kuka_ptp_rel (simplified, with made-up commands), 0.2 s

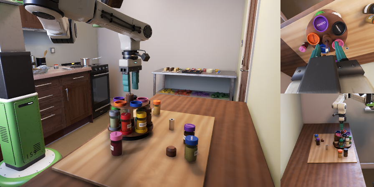R joints 56 99 -100 125 -88 77 80, 662 24 217, 0 0 -100, 20 98 0, 48. Torso joints 482. Base. Camera 1017 -684 386, -39 89 -24, 92 40 -1

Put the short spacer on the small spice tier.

PTP_REL {A1 -1.21, A2 0.16, A3 0.91, A4 -5.79, A5 1.88, A6 1.05, A7 -10.32}
GRIP(37.7)
